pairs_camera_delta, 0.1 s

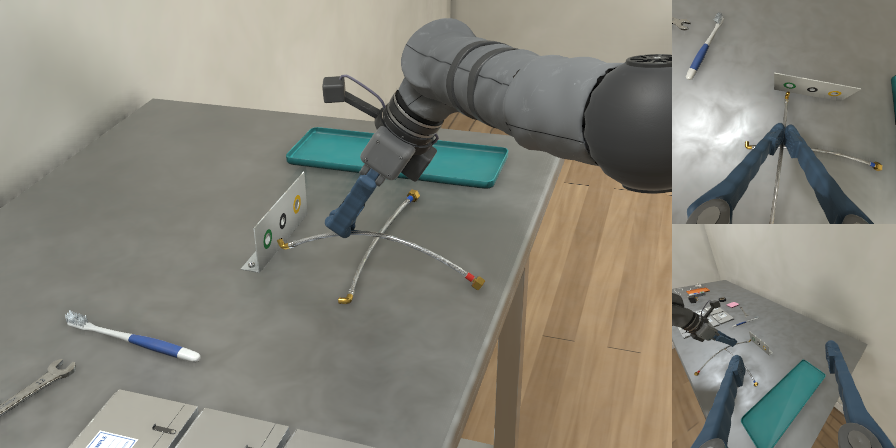R 157 -364 1286, -83 54 -9, -45 -58 68, 124. L 7 -3 1129, -45 66 60, 35 -49 80, 0. Camera 1495, -5 -87 -50

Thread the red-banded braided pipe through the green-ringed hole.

L: position x=+0 y=+0 z=+0 grip=+1
